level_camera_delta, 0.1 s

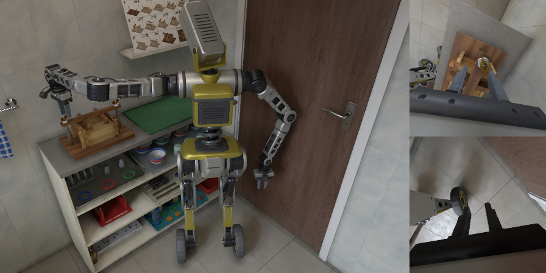R 345 1278 1396, 0 100 0, 100 0 10, 30. L -665 711 1287, 0 100 0, -77 0 64, 42. Base. Camera 1743, 0 55 84, 100 0 0

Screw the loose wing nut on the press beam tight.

R500500500 L496497500500489500500 B500500500
